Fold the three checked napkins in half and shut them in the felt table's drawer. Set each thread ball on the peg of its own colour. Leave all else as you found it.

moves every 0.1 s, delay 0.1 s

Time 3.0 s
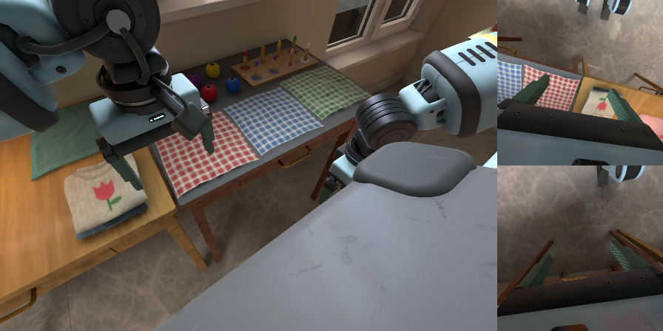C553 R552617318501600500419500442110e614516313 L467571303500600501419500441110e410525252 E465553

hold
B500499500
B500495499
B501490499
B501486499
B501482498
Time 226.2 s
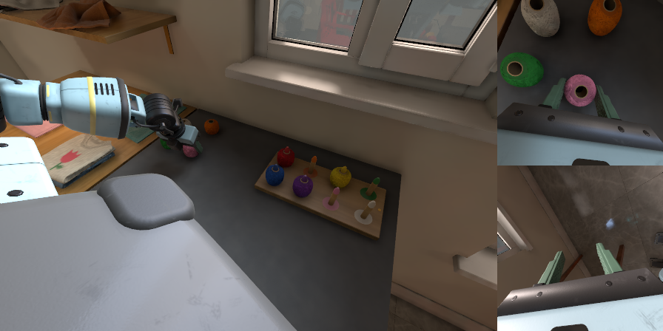C546 R597656193535588533437548439061e595555121 L450624390513590542595500469053e386544325 E546546

L502482499
L503476499
L506472498
L508471496
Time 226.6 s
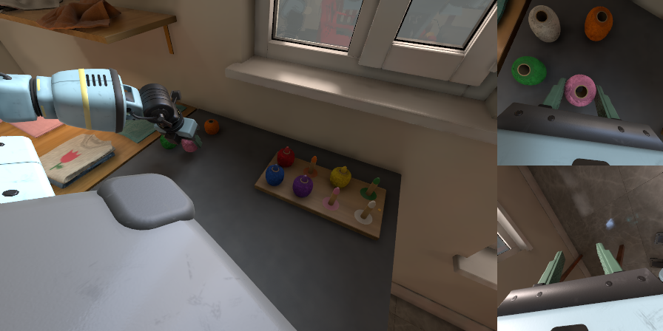C546 R597656193535588533437548439061e595555121 L451615389513590542595500469053e385542323 E546546

L509471495
L510471495
L512474494
L518482492500503500500
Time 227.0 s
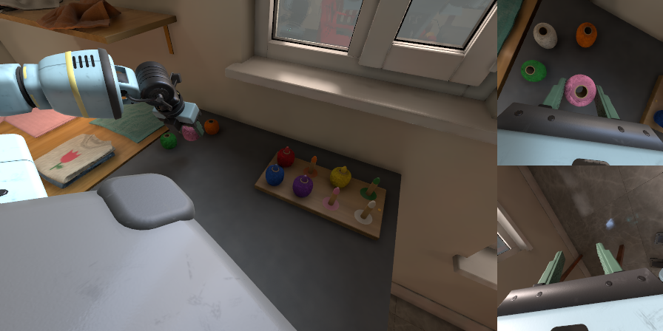C546 R597656193535588533437548439061e595555121 L455602387513590542595500469053e384541323 E546546

L523490489500505500500
L526496487499506500500
L528499486500507500500
L528500486500508500500
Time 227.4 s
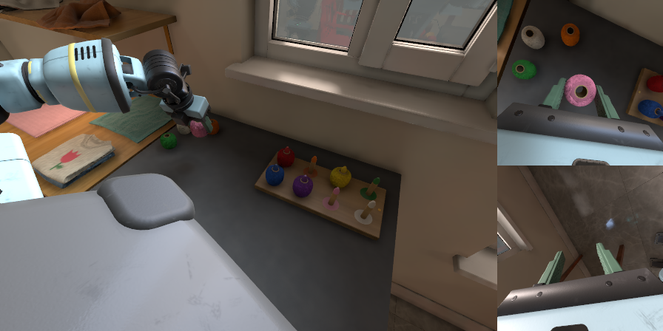C546 R597656193535588533437548439061e595555121 L465598382516590540593500462053e388543327 E546546

L528500486500508500500
L529500485500507500500
L529501485500507500500
L528500486500507499500
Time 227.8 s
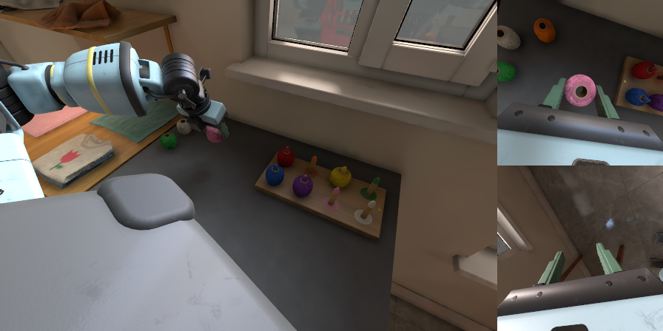C546 R597656193535588533437548439061e595555121 L478599375521590538588500452053e395546332 E546546

L528499486500507499500e515504511
L528500486500507500500e519503512
L529500486500508500500
L529500485500508500500
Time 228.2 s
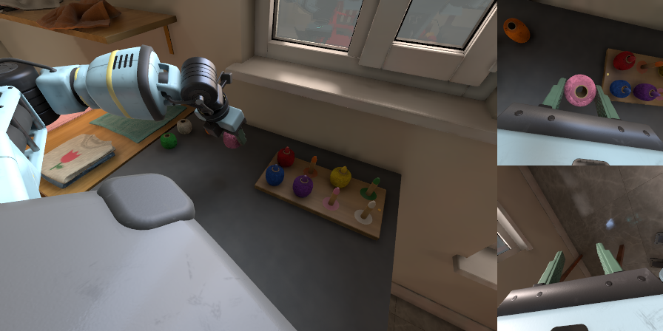C546 R597656193535588533437548439061e595555121 L491599369525590536582500442053e403548336 E546546

L528500485500507500500
L528500485500507500500
L528499486500507500500
L528499486500507500500
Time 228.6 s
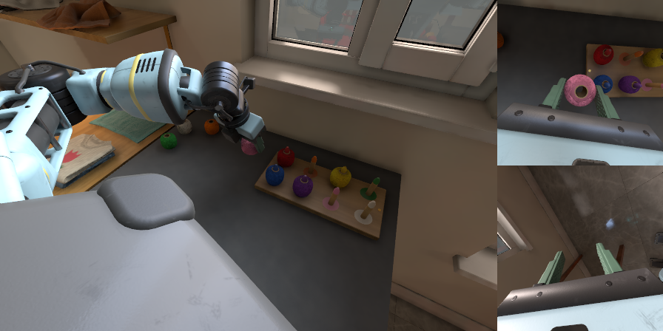C546 R597656193535588533437548439061e595555121 L504599362529590533575500433053e412551341 E546546

L528500486500507500500
L528500485500508500500
L528500485500508500500e524502507
L528500486500507499500
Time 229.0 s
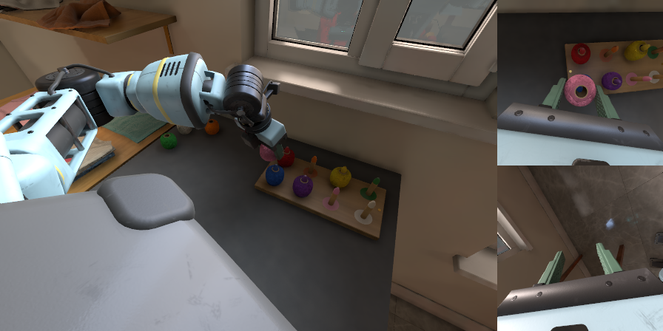C546 R597656193535588533437548439061e595555121 L516599356532590529566500425053e423553344 E546546

L528499486500507499500
L528499485500507500500
L528500485500507500500
L528500485500507500500
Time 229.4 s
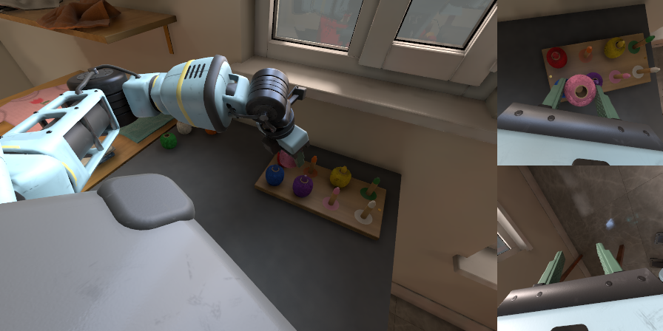C546 R597656193535588533437548439061e595555121 L529598349536590525558500419053e435555346 E546546

L528499485500507500500
L528499485500508500500
L528500486500508500500e526499500
L528501486500507499500
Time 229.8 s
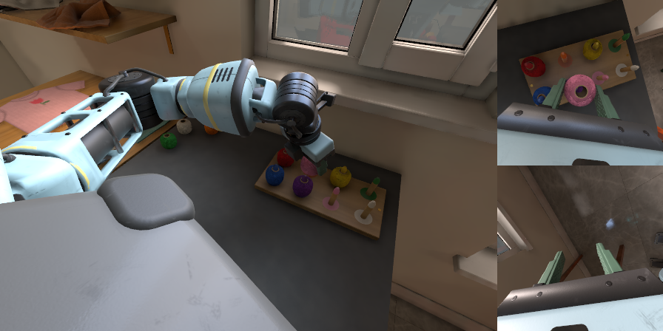C546 R597656193535588533437548439061e595555121 L541598343538590521548500412053e447556346 E546546

L527501486500506499500
L522503488500504500500
L517504491500503500500
L511504494
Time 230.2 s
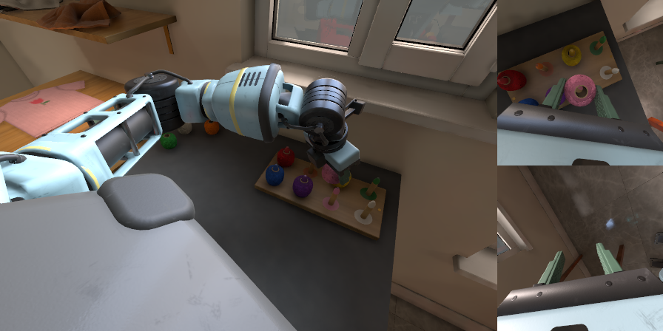C546 R597656193535588533437548439061e595555121 L552599337540590518541500409053e457557345 E546546

L506503497
L503501499
hold
hold
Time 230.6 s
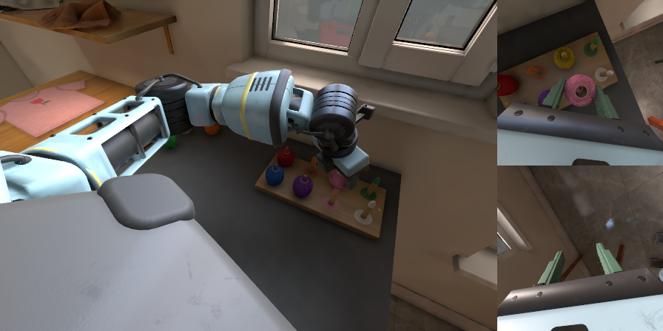C546 R597656193535588533437548439061e595555121 L555600336540590517540500408053e459558345 E546546

hold
L500500500
L500502499
L501503498
L501503498
L501503499
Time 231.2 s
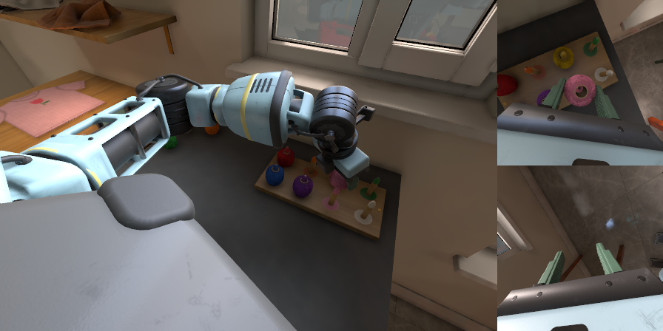C546 R597656193535588533437548439061e595555121 L555601335540590518540500408053e459558345 E546546

L500505500
L500506500
L500506500
L500505500
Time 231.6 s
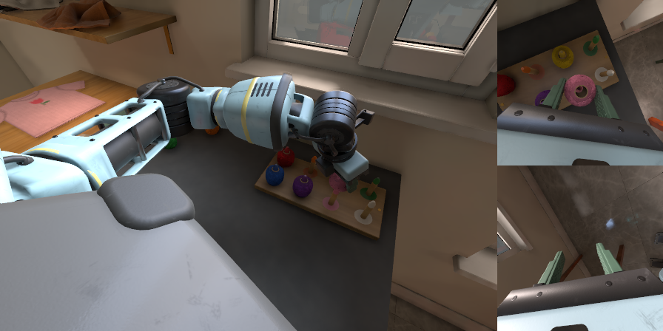C546 R597656193535588533437548439061e595555121 L555603335540590517540500409053e459559344 E546546

L500505500
L500505500
L500506500
L500506500
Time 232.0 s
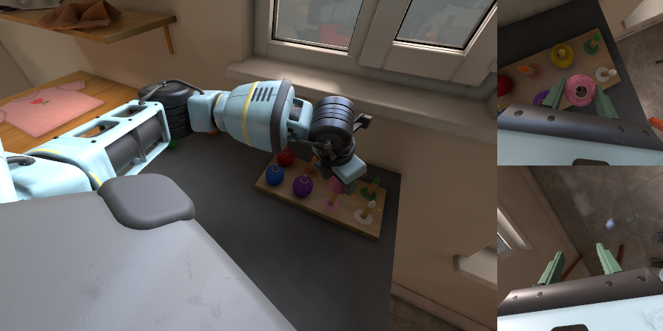C546 R597656193535588533437548439061e595555121 L555606335540590518540500408053e459561344 E546546

L500506500
L500506499
L500506500
L500505500
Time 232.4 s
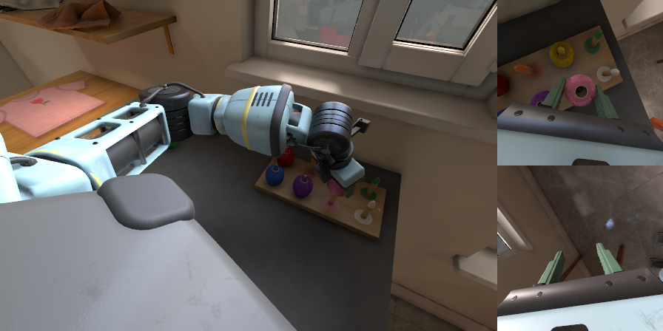C546 R597656193535588533437548439061e595555121 L555609335540590517540500408053e459562344 E546546

L500505500
L500506500
L500506500
L500506500
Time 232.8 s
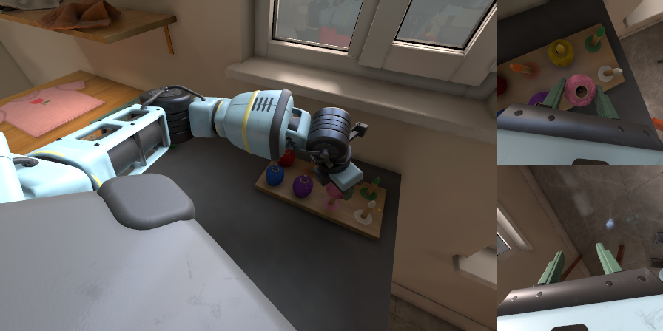C546 R597656193535588533437548439061e595555121 L555611335540590518540500408053e458563344 E546546

L500506500
L500506500
L500505500
L500505500
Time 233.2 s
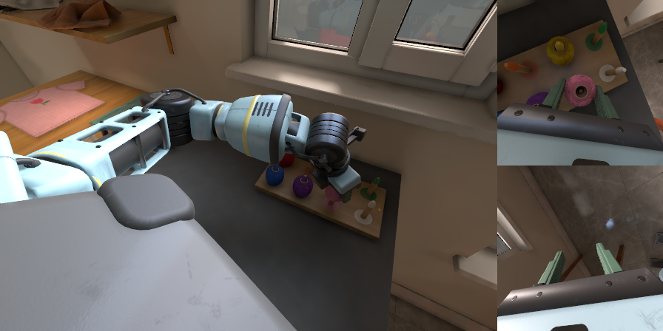C546 R597656193535588533437548439061e595555121 L555614335540590517540500408053e458564343 E546546

L500505500
L500506500
L500506500
L500506500
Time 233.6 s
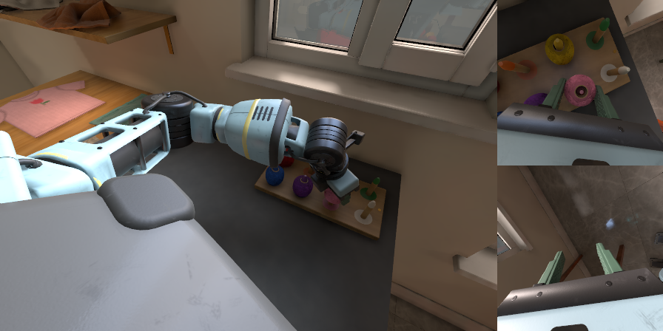C546 R597656193535588533437548439061e595555121 L555616335540590517540500408053e458566343 E546546

L500505500
L500505500
L500505500
L500506500
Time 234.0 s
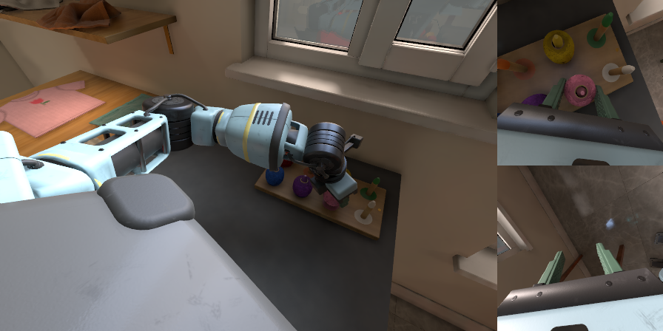C546 R597656193535588533437548439061e595555121 L555619335540590517540500408053e458567343 E546546

L500506500
L500504500
L500502500
hold
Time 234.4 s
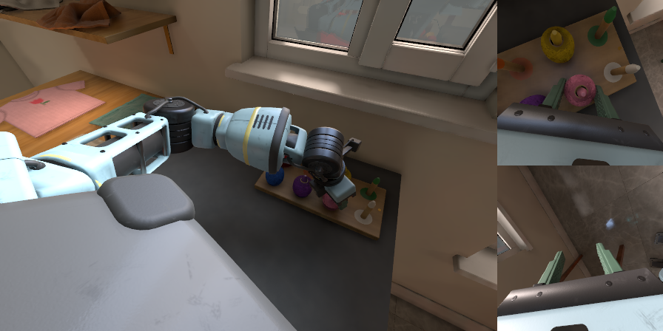C546 R597656193535588533437548439061e595555121 L555621335540590517540500408053e458568343 E546546

hold
hold
L500500500500500500512
hold
hold
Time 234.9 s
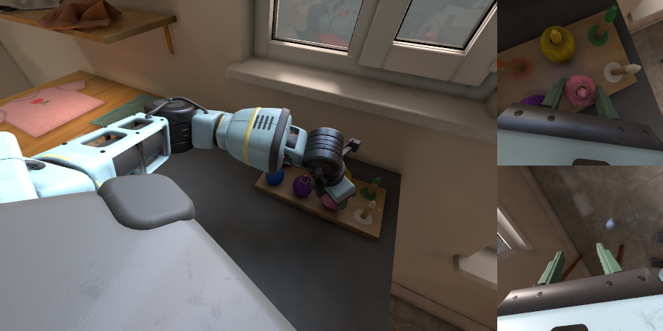C546 R597656193535588533437548439061e595555121 L555621335540590517540500408065e458568343 E546546

hold
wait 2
L500497500
L500493500
L500488500
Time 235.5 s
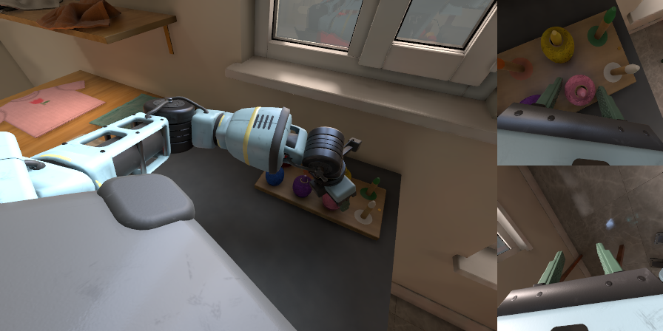C546 R597656193535588533437548439061e595555121 L555619335540590518540500408065e458567343 E546546

L500482500
L499475501
L498470502
L495470504
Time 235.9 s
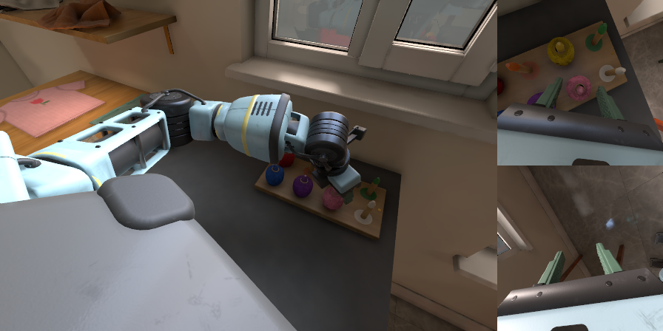C546 R597656193535588533437548439061e595555121 L555609336540590518540500408065e458563344 E546546

L492472507500499500503
L486481513500497500500
L481490517500495500500
L477497520500493501500e479494503
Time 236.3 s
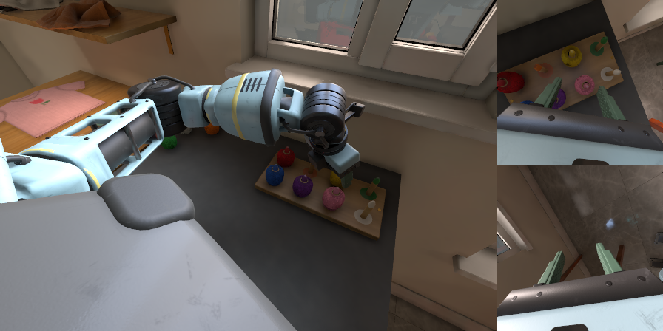C546 R597656193535588533437548439061e595555121 L549600341540590519544500410068e452559346 E546546

L476500521499492500500e478495502
L476501522500492500500e477498501
L475502522500492500500e477499500
L475502522500492500500e477497500
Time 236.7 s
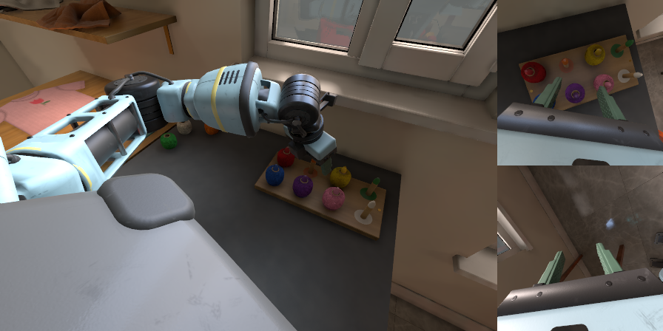C546 R597656193535588533437548439061e595555121 L538600351537590524555500416068e442557346 E546546

L475502521500492500500e478497499
L476502521500491500500e479498498
L476502522500491500500e480497498
L475502522500492501500
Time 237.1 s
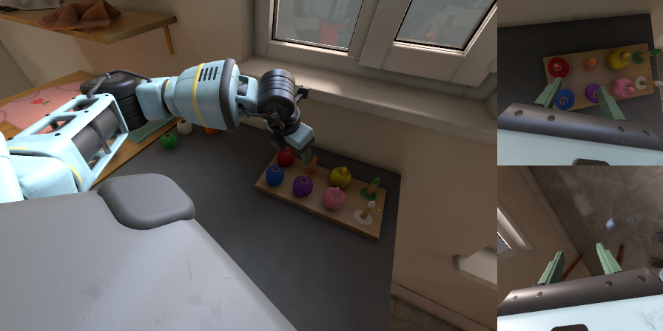C546 R597657193535588533437548439061e595555121 L527602360533590528566500424068e432556346 E546546

L475501521500492500500
L476501521500492500500
L475502521500492500500
L475502522500492500500
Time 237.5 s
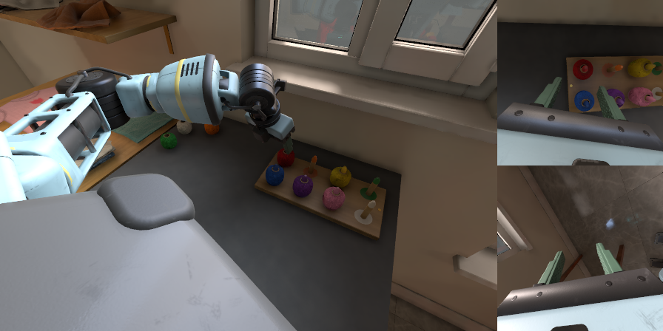C546 R597656193535588533437548439061e595555121 L516602370530590532574500433068e423555344 E546546

L475502522500492500503
L475502521500491500500
L475502521500491501500
L475502522500492501500
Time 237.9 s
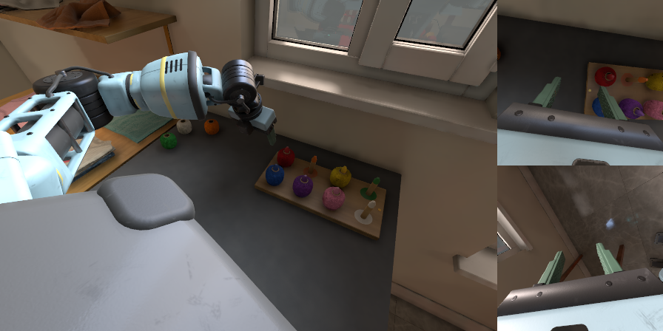C546 R597656193535588533437548439061e595555121 L504603379525590536582500443071e416554342 E546546

L476502521500492500500
L476501521500492500500
L475501522500492500500e489493496
L475502521500492500500
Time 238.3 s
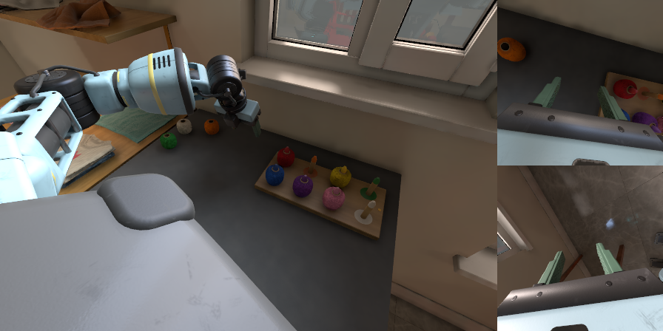C546 R597656193535588533437548439061e595555121 L493603389520590538589500454071e411552340 E546546

L475502521500491500500
L475502521500491500500
L475501522501492500500
L475501521501492500500
